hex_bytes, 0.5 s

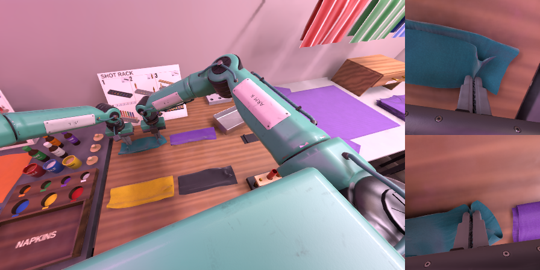R -244 585 469, 0 100 -2, 96 1 27, 3. L -394 585 431, 0 100 1, -96 0 -27, 2. Base. Camera 1419, 0 77 64, 100 0 0

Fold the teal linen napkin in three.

8008C17F78008008009C88068C77F78008008009A8800800800
